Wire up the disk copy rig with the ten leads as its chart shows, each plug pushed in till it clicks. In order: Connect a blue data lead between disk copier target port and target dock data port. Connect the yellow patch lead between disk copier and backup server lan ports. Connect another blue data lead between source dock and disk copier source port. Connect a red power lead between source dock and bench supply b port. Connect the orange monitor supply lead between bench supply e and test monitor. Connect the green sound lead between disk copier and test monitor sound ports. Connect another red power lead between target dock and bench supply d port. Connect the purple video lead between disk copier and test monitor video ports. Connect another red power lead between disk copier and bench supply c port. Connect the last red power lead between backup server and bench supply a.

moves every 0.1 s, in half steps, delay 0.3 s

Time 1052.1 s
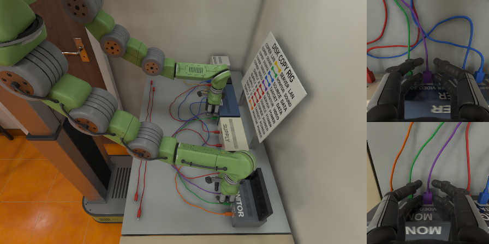C551 R547709324493600500494499600025t519479647i518520647m482521646r482479647e475635336 L543708437494600499500501600025t519521646i518480647m482479647r482521646e470635441

R486460498500504500500t500499500i500501500m500500501r500499500 L486462504500498500500t500501500i500499500m500499500r500501500
R468464493500516500500m500501500r500499500 L467462519500486500500m500499500
R448476488500526500500t500498500i500502500m500502500r500498500 L447476534502472500500t500502500i500498500m500498500r500502500
R436488488500534500500i500502500 L435488544502464500500
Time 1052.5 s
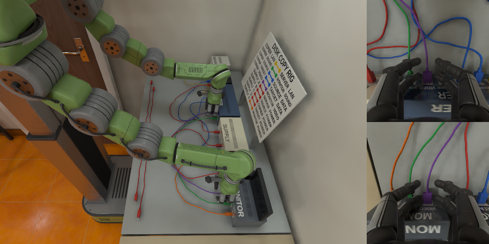C551 R546707324493600500494499600027t519479647i518521647m482522646r482478647e474636336 L542707437494600499500501600027t519521646i518479646m482479647r482522646e469635441

R432494486500538500500t500498500i500502500m500502500r500498500 L433494546500462500500t500502500i500498500m500498500r500502500
R432498484500540502500i500502500 L433498546500460500500
R436500486500540502500t500498500 L435500544500460502500t500502500i500498500m500498500
R438502486498540502500m500501500r500499500 L437502540500460502500
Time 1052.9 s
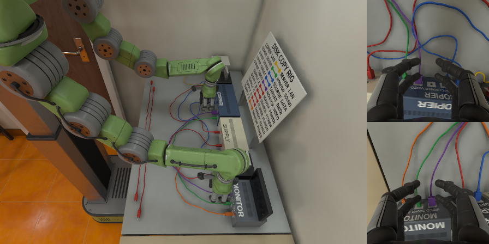C551 R538701322494600501510499599030t519477647i518523647m482523647r482477647e465643336 L533701442495600499483500599030t519523646i518477646m482477647r482523646e459640444

R440502486498538500500 L439502538500460502500
R440502488500538500500 L439502536502460500500
R440502488500538500500 L439502534502460500500
R440502488500538502500 L439502532502462502500
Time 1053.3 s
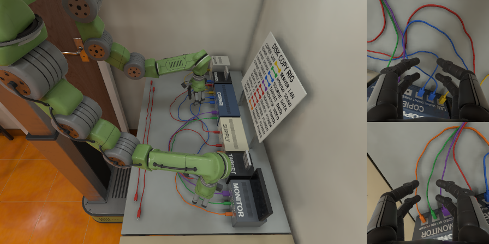C551 R524701319495600502539500592034t519475647i518525647m482524647r482476647e453650336 L520701451496600497456501590034t519525646i518475646m482475647r482525646e446646447

R440502488500538502500 L441502534502462502500
R442502490498538500500 L441502532500462500500
R440502490498540500500 L439504532500460500500
R440502488500540500500 L439502532502460500500
